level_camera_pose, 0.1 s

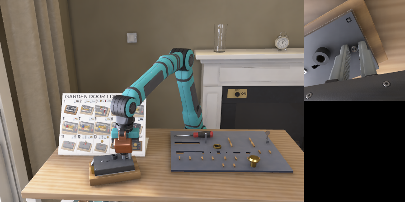R -123 606 1044, 0 100 0, 100 0 -2, 16. Camera 681, -1 33 94, 100 3 0
R469652511500600500600500498016

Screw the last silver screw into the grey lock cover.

R469651511500600500598500518000
